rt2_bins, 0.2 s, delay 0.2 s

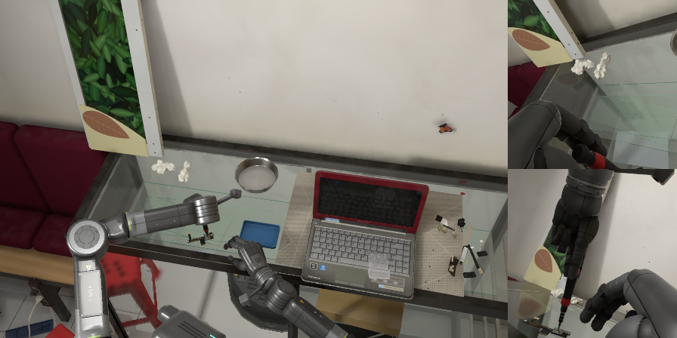R 501 55 51, 39 72 -57, 62 26 74, 20, tips 15 29 125, 24 64 126, 6 64 125, -10 40 66, -21 39 60. L 565 153 111, 8 -1 -100, -73 -68 -5, 8, tips 14 -35 124, 24 -59 127, 6 -56 125, -10 -43 56, -22 -42 51. Camera -336 -265 1422, 64 18 -75, 21 -98 -5

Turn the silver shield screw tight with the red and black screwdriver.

0 128 128 128 128 128 128 203 128 128 128 128 128 128 128 128 128 128 128 128 128 128 128 128 128 128 129 128 138 255 128 128 128 128 128 128 128 128 128 128 128 128 128 128 128
